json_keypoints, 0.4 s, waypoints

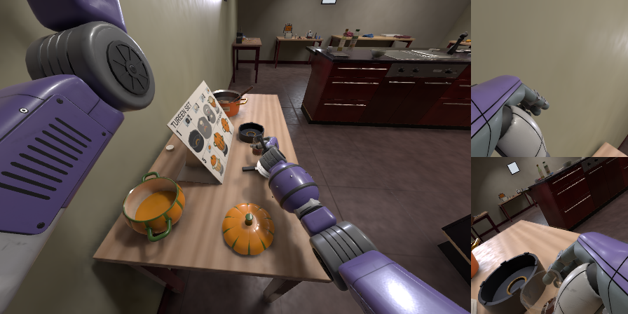R 760 -48 62, 65 56 -51, 66 -75 2, 48, tips 15 12 124, 21 73 126, 4 78 126, -12 76 122. L 632 297 622, 71 -18 -69, -42 -88 -21, 96, tips 15 12 123, 21 -106 124, 4 -106 125, -13 -107 122. Base. Head 5 43. Camera 174 7 506, 73 7 -68, 9 -100 0
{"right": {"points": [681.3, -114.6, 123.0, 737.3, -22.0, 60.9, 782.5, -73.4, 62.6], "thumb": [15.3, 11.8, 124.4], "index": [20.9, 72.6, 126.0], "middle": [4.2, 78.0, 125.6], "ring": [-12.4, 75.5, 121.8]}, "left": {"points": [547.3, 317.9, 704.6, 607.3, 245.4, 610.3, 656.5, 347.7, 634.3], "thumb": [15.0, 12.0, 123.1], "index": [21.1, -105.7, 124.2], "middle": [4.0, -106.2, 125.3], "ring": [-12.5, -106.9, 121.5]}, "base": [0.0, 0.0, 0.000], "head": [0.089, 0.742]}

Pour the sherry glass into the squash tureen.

{"right": {"points": [676.8, -115.6, 143.0, 738.9, -30.1, 81.2, 771.0, -66.2, 82.4], "thumb": [17.0, 43.7, 117.6], "index": [20.5, 56.2, 121.2], "middle": [4.2, 68.1, 123.0], "ring": [-12.4, 70.9, 120.7]}, "left": {"points": [546.4, 317.1, 705.5, 606.5, 244.6, 611.2, 655.6, 346.9, 635.2], "thumb": [15.0, 11.9, 123.1], "middle": [3.9, -106.2, 125.3]}, "base": [-0.2, -0.3, 0.000]}
